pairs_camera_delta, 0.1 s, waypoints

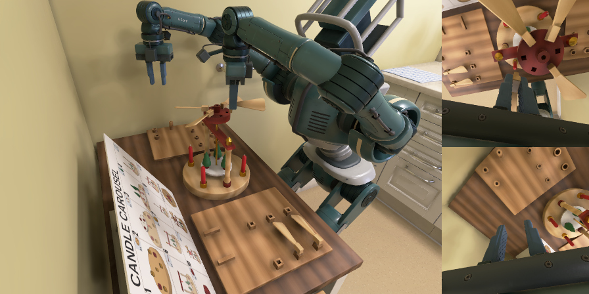R -216 -228 867, -2 83 56, 100 7 -6, 30. L 34 -123 707, -3 83 55, 0 -55 83, 11. Base. Camera 1388, 2 -83 -55

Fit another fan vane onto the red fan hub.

R: position x=+0 y=+0 z=+0 | L: position x=-8 y=-18 z=+18 rotation rx=-0.1 ry=+3.6 rz=+2.5 grip=-4 | base forward=+0 left=+0 turn_left=+0.0
